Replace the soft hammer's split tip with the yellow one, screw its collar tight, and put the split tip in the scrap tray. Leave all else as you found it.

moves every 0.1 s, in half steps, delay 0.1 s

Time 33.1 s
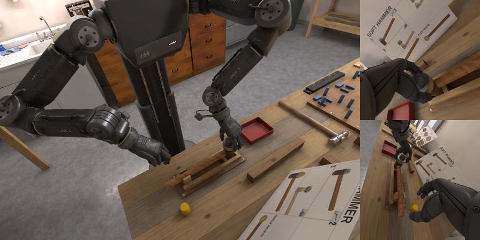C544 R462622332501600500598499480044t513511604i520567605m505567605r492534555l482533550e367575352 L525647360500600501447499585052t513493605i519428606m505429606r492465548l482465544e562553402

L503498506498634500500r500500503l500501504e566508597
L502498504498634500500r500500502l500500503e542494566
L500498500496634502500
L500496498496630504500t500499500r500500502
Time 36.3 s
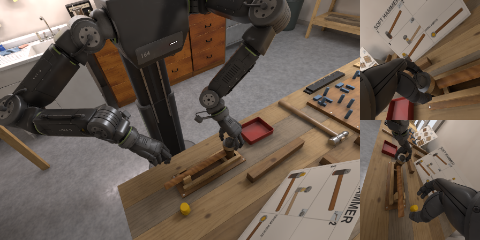C544 R463622332500600500598500480044t513511604i520567605m505567605r492534555l482533550e367576352 L525647360500600500429500570051t513493605i520429606m505428606r492466555l482467550e556548396

hold
hold
L502500504500498500500t500496500i500504500m500505500e505510506
L502500502500492500500e509514509
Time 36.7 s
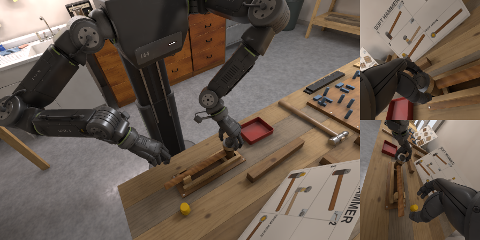C544 R462622332501600500598500480044t513511604i520567605m505567605r492534555l482533550e367576352 L525647360500600500428500570051t513493605i520429606m505428606r492466555l482467550e556548396

L502500502500476500500t500496500i500505500m500505500
L500500502500452500500t500496500i499500500m500506500
L500500502498420500500t500493500i499503500m500504499e469524479
L498500504500392500500t502479496i499510499m500510497r500500498l500500499e443504458
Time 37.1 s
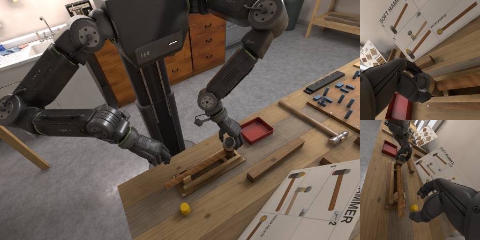C544 R462622332501600500598500480044t513511604i520567605m505567605r492534555l482533550e367576352 L525647360500600500416500555044t512490605i520432606m505434606r492466555l482467550e556552396

L498498502500376500500t504466490i499517497m500515495l500500498e423490446
L498496500500370498500t505463488i499518496m499516494r500500497l501500498e424482450
L500496500500368498500t506464488i498520496m499518495l501499498e437490463
L502496502500368498500t506468490i498518496m499517495r500500498l501499498e453498475
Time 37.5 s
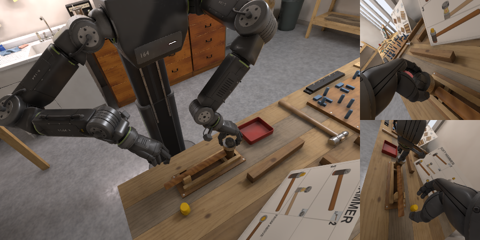C544 R462622332501600500598500480044t513511604i520567605m505567605r492534555l482533550e367576352 L525647360500600500401500484039t510487604i521434605m505435605r492466553l482467548e545551389

L502496502500366500500t506472492i498515497m500514496r500500498e466504484
L502496500500366500500t506478495i498511498m500510497r500500498l500500498e477506491
L502496500500366500500t505483497i498508499m500507498r500500498l500500498e494514499
L502496500500368498500t504487498i499507499m500505499r500500498
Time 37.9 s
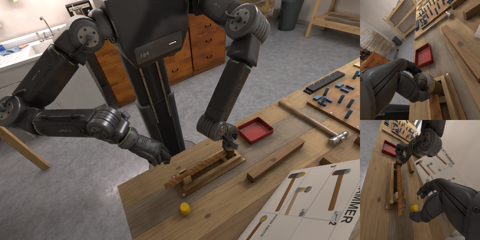C544 R462622332501600500598500480044t513511604i520567605m505567605r492534555l482533550e367576352 L525647360500600500444500417040t512488605i520434605m505436605r492466551l482466546e539551386

L502496502500368500500t504488498i499506499m500504499r500500498l500500498
L504496502500368500500t503488499r500499498
L504498504500368500500t503483498i499508499m500507499l500499499
L504498504500368500500t504476495i499511498m500510497
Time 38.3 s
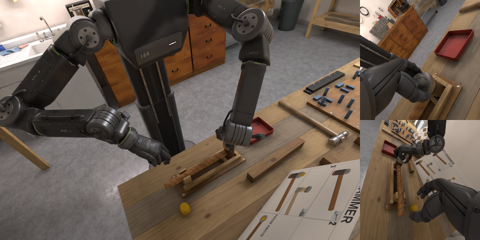C544 R462622332501600500598500480044t513511604i520567605m505567605r492534555l482533550e367576352 L525647360500600500520500402041t512489604i519434605m505436605r492466548l482466543e544556389

L505498506500366500500t505473494i499513498m500511497r499499499e586518569
L505498506500366500500e592518582
L505496506500366500500t506474494i499512498
L505496506498366500500t506476495m500510497r500499499
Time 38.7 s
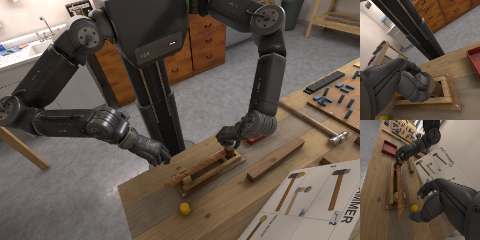C544 R462622332501600500598499480044t513511604i520567605m505567605r492534555l482533550e367576352 L525647360501600500585500447040t511488604i520435605m505436605r491465547l482465543e557558399

L503498506498366500500
L503498506498366502500t505478496i499511499m500509498
L501498506498368502500t505479496i499510498
L499498506498372502500t505480496m500508498
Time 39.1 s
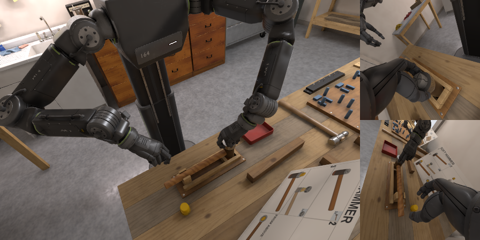C544 R462622332501600500598499480044t513511604i520567605m505567605r492534555l482533550e367575353 L525647359501600500597499525040t512488605i520434606m505436605r491464547l482465543e570555412

L499496506498398502500t505481496i499510498
Re500502500 L500496504498428502500i499509499e487456477
L500498504498450500500t504479496
L502498504500458498500t504476495i499510498
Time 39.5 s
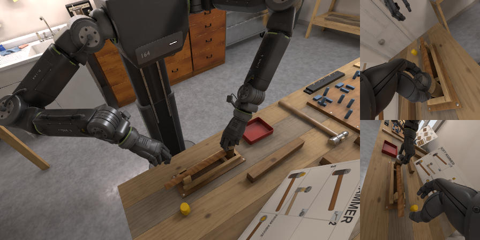C544 R463622332500600500598500480044t513511604i520567605m505567605r492534555l482533550e367576352 L525647360499600500567501574041t513489604i520435605m505437605r491464547l482465543e570544410

L501498506500460498500m500508498
L501498506500460500500e500502500
L498498504500450500500t503478496e505514507
L498498502500420500500e513544523
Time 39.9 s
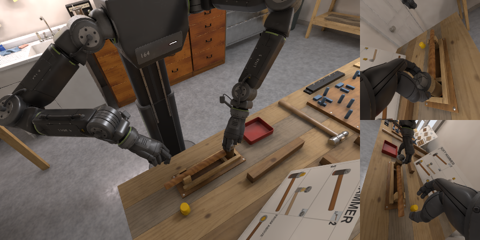C544 R462622332500600500598500480044t513511604i520567605m505567605r492534555l482533550e367575353 L525647360499600500546501589040t513488604i520434605m505436605r491464547l482465543e570543410

L496498502500392500500e519586544
L499498506502374498500t505479496i499509499m500507498e509614545
L499498508502370498500
L499498506502368498500e464594488
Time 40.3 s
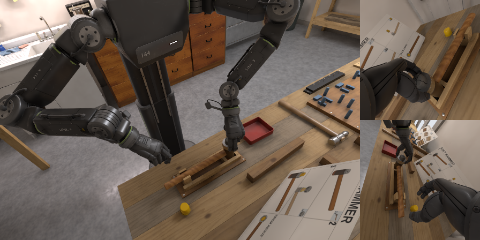C544 R463622332500600500598500480044t513511604i520567605m505567605r492534555l482533550e367575353 L525647360499600500484500599040t512489604i519435605m505436605r491464547l482465543e572555416

L493498505502368500500t505477495i499511498m500508498e436524421
L492498503502370500500e404444362
L496496500500386496500t504477495i499513498m500510498e393410357
L500494500499424494500i499515498m501513497e419436407
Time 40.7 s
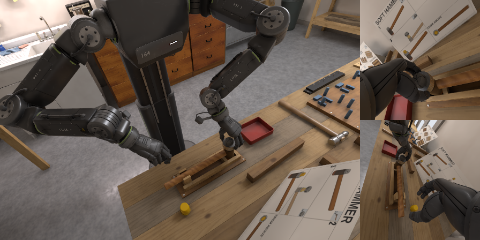C544 R463622332500600500598500480044t513511604i520567605m505567605r492534555l482533550e367576352 L525647360498600501418498558040t512486604i519432605m504434605r491464547l482465543e563562406

hold
L500496500500488498500m500512497
Lt505479496i499514498
hold
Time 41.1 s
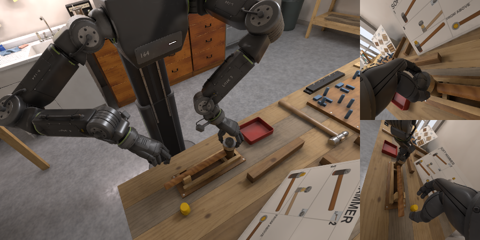C544 R462622332500600500598500480044t513511604i520567605m505567605r492534555l482533550e367575353 L525647360500600500407500536040t513487604i520433605m505435605r491464547l482465543e553554395

Lt503486498i499509499m500507499
L498496500500504500500t500496500i500502500m500501500
L498496500500512500500t499500500i500499500m500499500
L500498502500530500500t500501500i500498500m500498500
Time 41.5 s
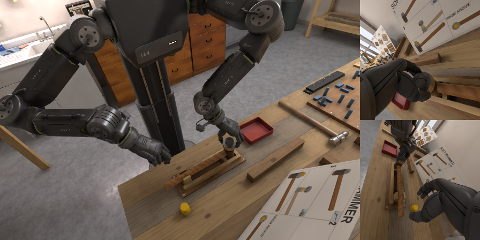C544 R462622332501600500598500480044t513511604i520567605m505567605r492534555l482533550e367575353 L525647360500600500407500537042t513488605i519432606m504434606r491464547l482465543e553554395

L500498502500554500500t500501500i500498500m501498500e526490519
L500498502500588500500t500502500i500498500m501498500e551498544
L500498504500614500500t500505500i500496500m501496500r500500501l500500501e577508576
L502500504498630500500r500503503l500501503e588518601
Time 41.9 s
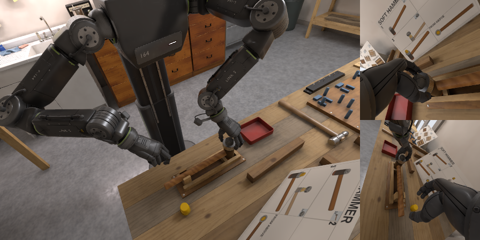C544 R462622332501600500598499480044t513511604i520567605m505567605r492534555l482533550e367576353 L525647360500600501434499575048t512491605i519429605m505431606r491464547l482465543e561553401

L503498506498636502500t500502500i500499500r500501504e585516611
L503498506498636502500r500501503l501502504e568510601
L502498504498636502500r500500505l500501503e549494577
L502498502496638502500l500500502
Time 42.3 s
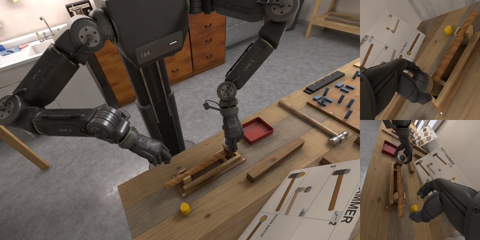C544 R463622332501600500598500480044t513511604i520567605m505567605r492534555l482533550e367576352 L525647360500600502500498600052t513493605i519428605m505428606r492466551l482467547e572555414

L500496498496636502500r500500504l500500501
L500494496494628503500l500500501
Re500502500 L502494498498622502500r500500501e454452429
Re500502500 L502496502500624502500e457488443
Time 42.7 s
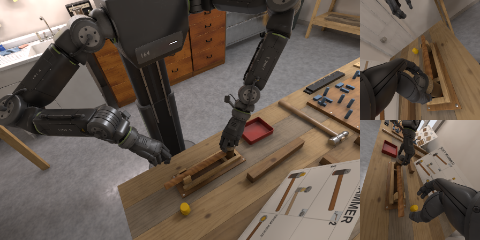C544 R462622332500600500598500480044t513511604i520567605m505567605r492534555l482533550e367576353 L524647359500600499573501569052t512493605i519428605m505428606r492466555l482467549e571546412

Re500502500 L505498507504632498500t500499500l501500501e465524458
L505500507504636498500e466552466
L507500505502636496500e464570470
L506502503502634496500e456578469
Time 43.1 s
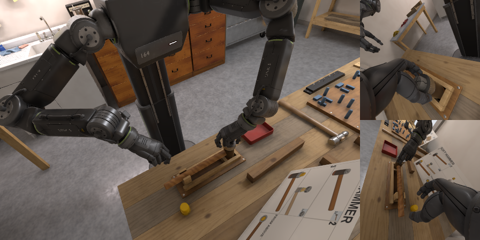C544 R462622332500600500598500480044t513511604i520567605m505567605r492534555l482533550e367576353 L524646360499600499600501495052t513493605i519428605m505428606r492466555l482467550e565547404

L504502504502634496500
L502500502502634498500
L500498502502636498500
L498498500500636498500e414492437
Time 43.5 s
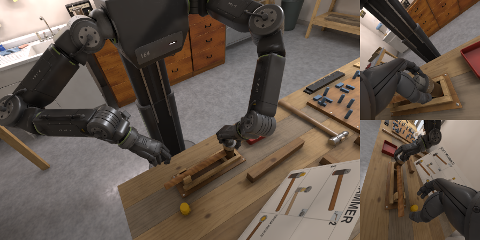C544 R462622332500600500598500480044t513511604i520567605m505567605r492534555l482533550e367576353 L525647360499600499564500423052t513493605i519428605m505428606r492466555l482467550e556557397

L498498502500636498500e414474439
L500496502500636498500
L500496502502636498500
L500498502502636498500e465482480
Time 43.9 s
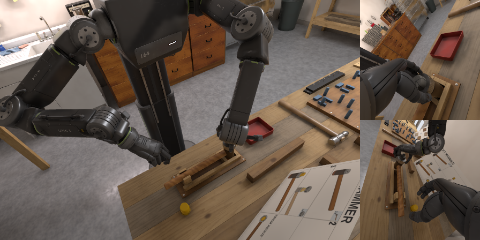C544 R462622332500600500598500480044t513511604i520567605m505567605r492534555l482533550e367576353 L525647360499600500487499401052t513493605i519428605m505428606r492466555l482467550e543554388

L500498502500638498500e489486493
L500500502500638500500e508490503
L498498502500636500500e521494510
L498498502498636500500e532490514
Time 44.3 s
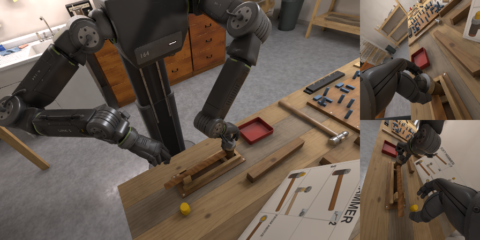C544 R462622332501600500598500480044t513511604i520567605m505567605r492534555l482533550e367576353 L525647360500600501418500443052t513493605i519428605m505428606r492466555l482467550e540551386

L498498500498636500500e532480514
L498498502498636500500e536476518
L496500504500632500500e552486530
L496500504500594500500e546500529
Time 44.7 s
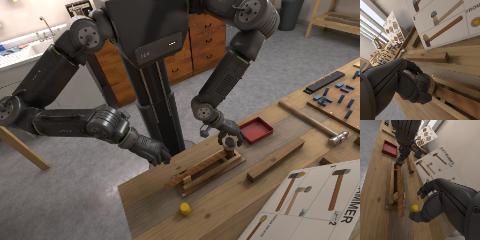C544 R462622332501600500598499480044t513511604i520567605m505567605r492534555l482533550e367576352 L526647360500600500403500522052t513493605i519428605m505428606r492466555l482467550e545548388

L496500504498550500500
hold
hold
hold
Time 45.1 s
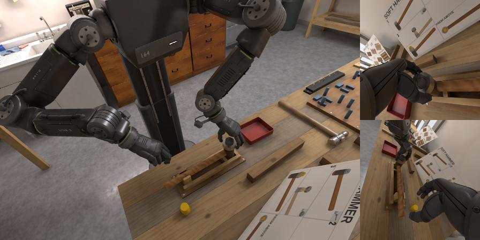C544 R463622332501600500598500480044t513511604i520567605m505567605r492534555l482533550e367576353 L525647360500600500414500552052t513493605i519428605m505428606r492466555l482467550e551548392

L500498502500498500500t500498500i500502500m500503500
L502498504500494500500t500496500i500504500m500505500
L502498504500476500500t500496500i500504500m500505500
L502500502500452500500t500496500i500505500m500506500
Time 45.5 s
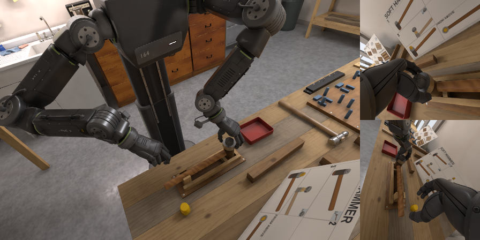C544 R462622332501600500598500480044t513511604i520567605m505567605r492534555l482533550e367576353 L525647360500600500413500550047t513491605i519430605m505431606r492466555l482467550e551548392

L500500502500418500500t500496500i500505500e479524488
L500500502500390500500t500501500i500505500m500501499e455512473
L498498502500372500500t502493500i500503500m500504499e440500465
L498498500500366500500t503478496i499509499m500510497r500500498l500500498e442494468
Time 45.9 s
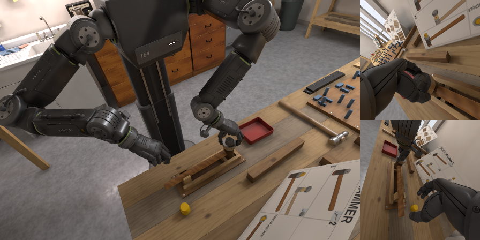C544 R462622332500600500598500480044t513511604i520567605m505567605r492534555l482533550e367576352 L525647360500600500400500500044t511491605i520434606m505435605r492466555l482467550e547551390

L498496500500364500500t505464490i499515497m500516495e455502477
L500498502500364500500t505462488i498517496m499517494r500500497e470506487
L500498502500364500500i498518496m499519494l501500498e485512496
L502496502500364500500t506468491i498516496m499517495r500500498e502516504
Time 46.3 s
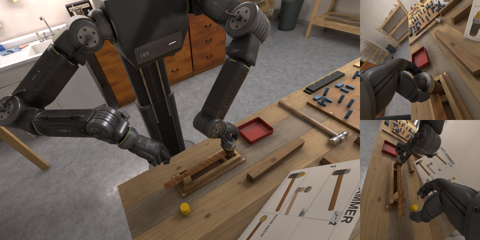C544 R462622332501600500598500480044t513511604i520567605m505567605r492534555l482533550e367576353 L525647360500600500432500427040t510488604i520435606m505436605r492466553l482467548e539551386

L502496502498364500500t506473493i499513497m500514496r500500498l501500498
L502498502500364500500t505478496i499510498m501511497r500500498l500500498
L504498502500362500500t504484497i499507499m501508498r500500498
L504498502500362500500t503487498i499506499m500506498r500500498l500500498
